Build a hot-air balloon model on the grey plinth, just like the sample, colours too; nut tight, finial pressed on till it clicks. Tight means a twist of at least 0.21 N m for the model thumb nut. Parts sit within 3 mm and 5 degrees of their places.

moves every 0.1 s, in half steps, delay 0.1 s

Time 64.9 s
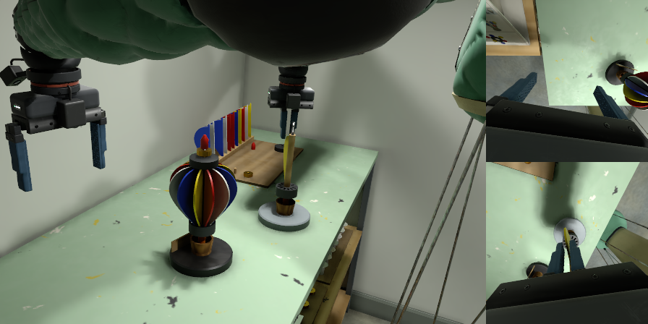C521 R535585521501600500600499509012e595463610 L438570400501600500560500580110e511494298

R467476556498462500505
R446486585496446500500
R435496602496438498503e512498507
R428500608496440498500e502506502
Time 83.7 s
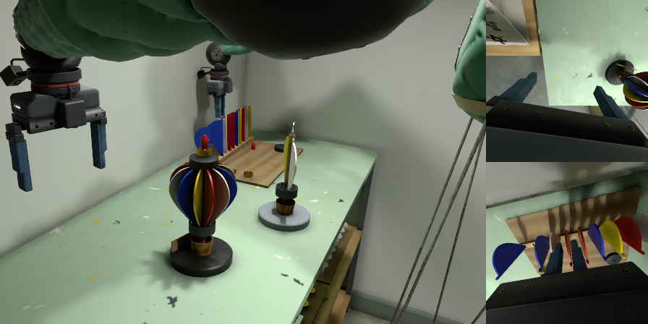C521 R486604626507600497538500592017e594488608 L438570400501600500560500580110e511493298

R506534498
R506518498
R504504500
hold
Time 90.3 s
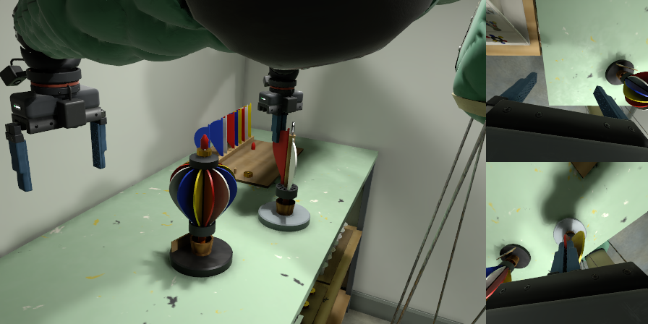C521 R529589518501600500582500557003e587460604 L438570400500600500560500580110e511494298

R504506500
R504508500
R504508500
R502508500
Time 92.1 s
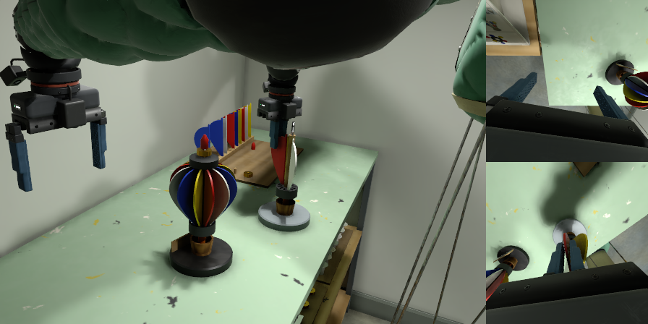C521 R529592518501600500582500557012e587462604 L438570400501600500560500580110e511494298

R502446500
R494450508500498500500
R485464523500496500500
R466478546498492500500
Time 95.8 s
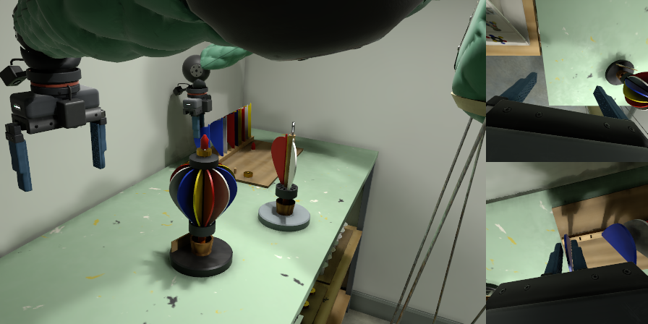C521 R471611588506600497538501593017e579491595 L438570400501600500560500580110e511493298

hold
R504498500
hold
hold
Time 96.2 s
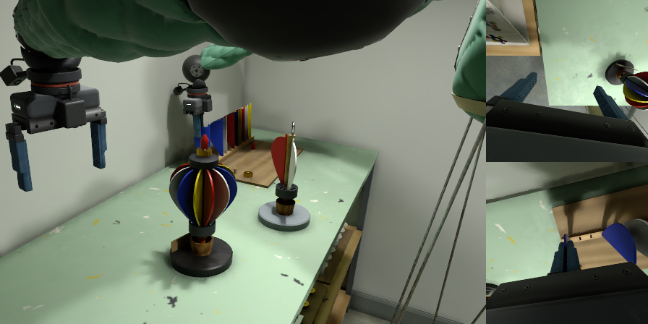C521 R471611588506600497538500593003e579492595 L438570400501600500560500580110e511493298

hold
R502484500
R502472502
R500458502
R502454500
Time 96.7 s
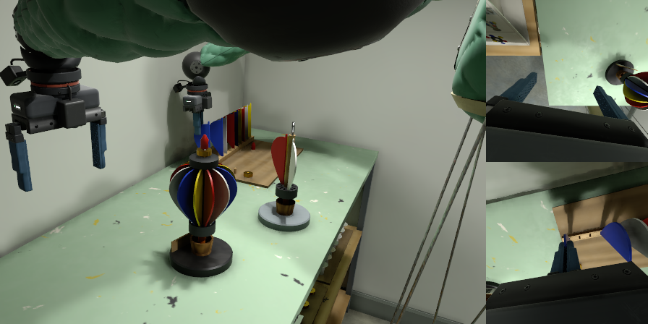C521 R471607588506600497538500593003e580489596 L438570400501600500560500580110e511493298

R510448493500494502500e494480500
R521446485500484502500e498472506
R546454467500462500500e517468517
R571464448500442500500e525470525
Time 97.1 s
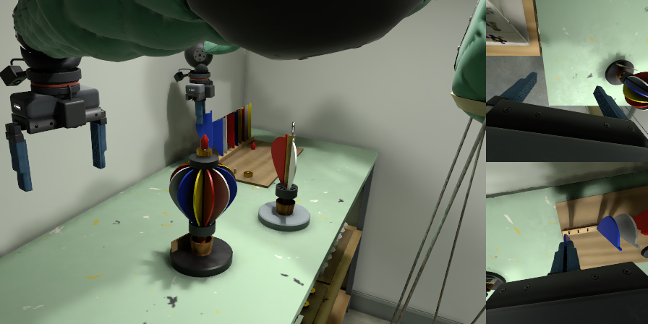C521 R475597584506600498525500597003e584480601 L438570400501600500560500580110e511493298

R591468433500428502500e534466530
R598466427500422502500e538464530
R602466424500422500500e535466526
R602466420498420500500e533468522
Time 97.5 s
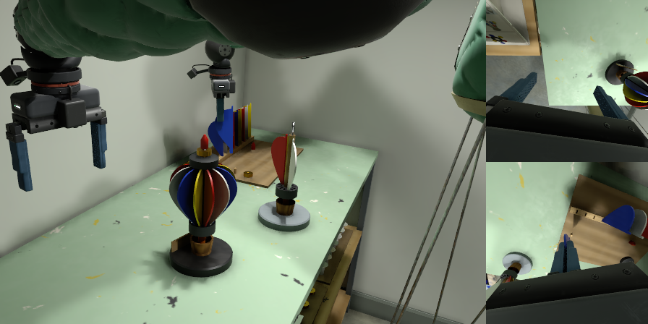C521 R494591570504600502472500596003e594470609 L438570400500600500560500580110e511493298

R600470423498422500500e529472518 Le499540510
R598470425498422500500e525472515
R602472422498422500500e521476511
R600470423498424500500e519474509
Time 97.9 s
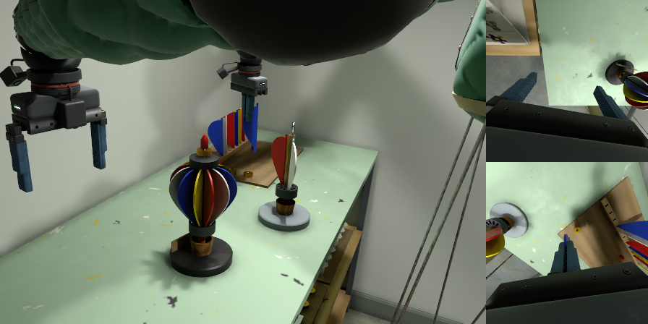C521 R512586556502600502430500572003e600464613 L438570400501600500560499580110e511494298

R604474420498424500500e516478507
R604474418498424500500e508480502
R593476411498428498500e490484493
R585480403498430498500e473488483
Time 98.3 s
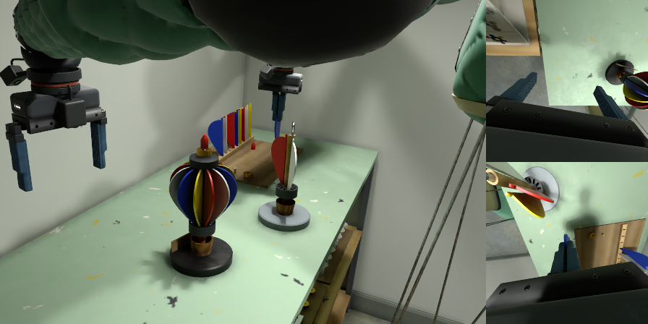C521 R532580539500600502403500526003e605457615 L438570400500600500560500580110e511494298

R572488392498432500500e452490473
R562492385498434500500
R546492379498440498500
R536496380498444498500
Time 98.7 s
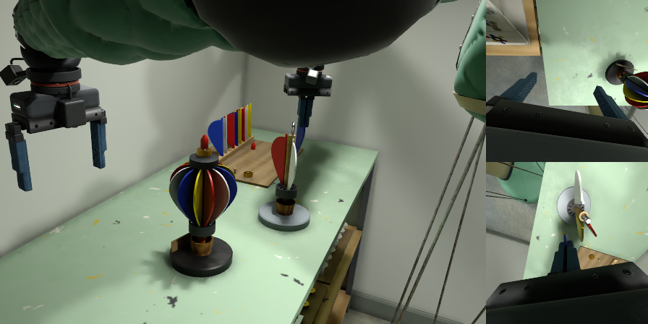C521 R546578517500600501402500478003e598454610 L438570400500600500560500580110e511494298

R526500382498450500500e406512427
R518504391498458500500
R508510423498470500500
R500518458498482500500
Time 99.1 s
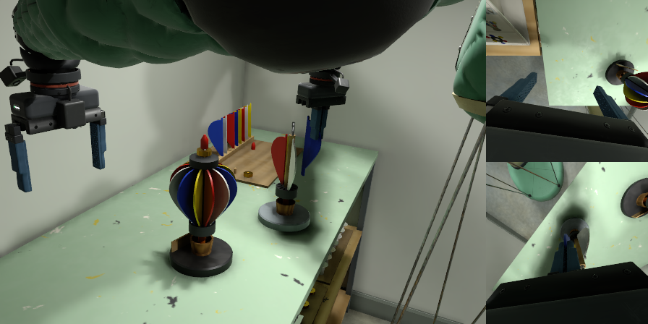C521 R550579493500600500415501447003e580456597 L438570400501600500560500580110e511494298

R494530492
R491536513500498500500
R495526516
R498512508
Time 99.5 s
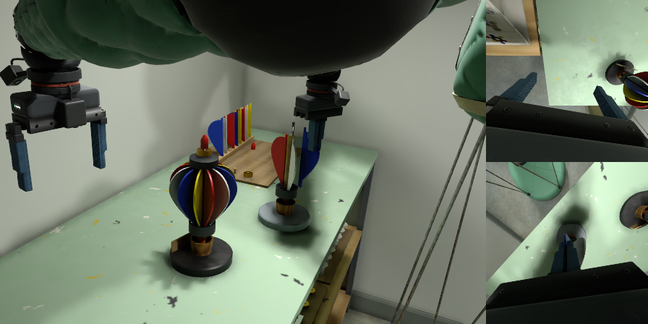C521 R548585492501600500419501442003e575461594 L438570400500600500560500580110e511494298

hold
R502498498
hold
hold
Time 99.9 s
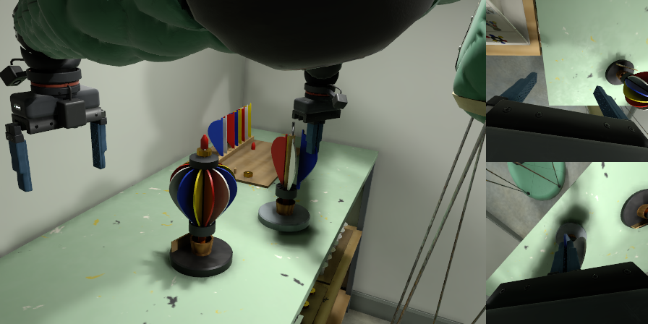C521 R548586492501600500418501442003e575462593 L438570400501600500560500580110e511494298

hold
hold
R504498502
R504500502
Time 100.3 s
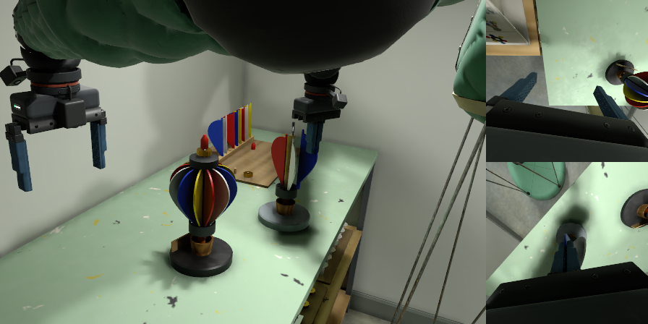C521 R548586492501600500418501442003e575462594 L438570400500600500560500580110e511494298

hold
hold
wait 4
R502498502
R498498506
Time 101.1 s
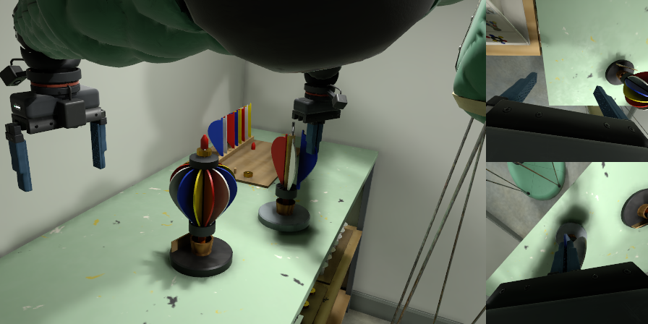C521 R548586492501600500418501442003e575462594 L438570400500600500560500580110e511494298

R496498508
R496500508
R496500508
R496500508
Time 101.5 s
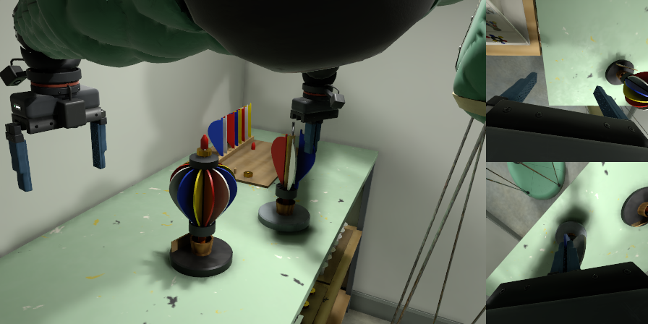C521 R547587494501600500418501442003e576462594 L438570400500600500560500580110e511494298

R496500508
R496500508
R496502508
R498504506
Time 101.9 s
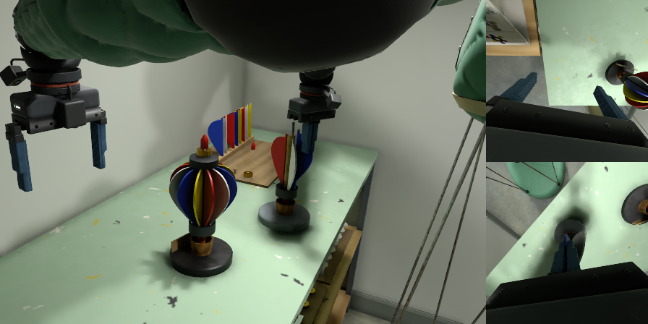C521 R545587495501600500418501442003e577462595 L438570400501600500560500580110e511494298

R500504504
R502504502
R502504500
R504504500
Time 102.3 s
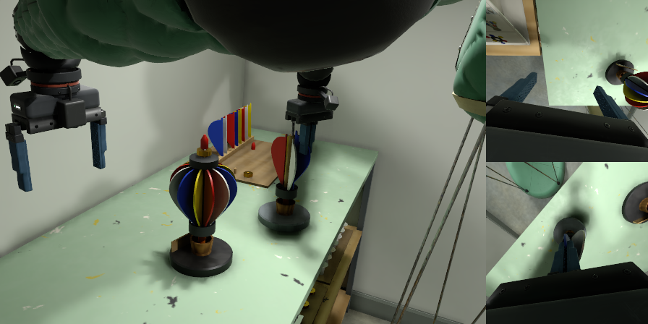C521 R544588496501600500418501442003e577462595 L438570400501600500560500580110e511494298

R504504500
R504506500
R504508500
R504508502e492504492
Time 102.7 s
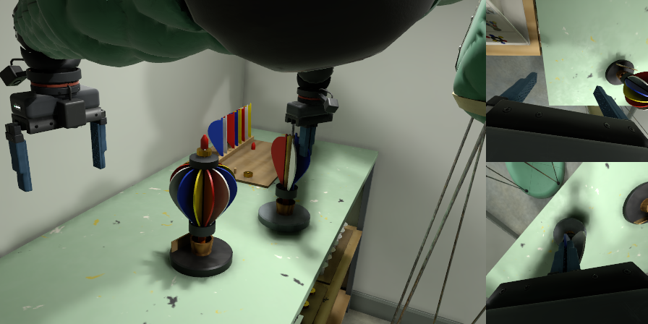C521 R544590496501600500418501442003e577464595 L438570400500600500560500580110e511494298

R502508502
R502508500
R502508500
hold
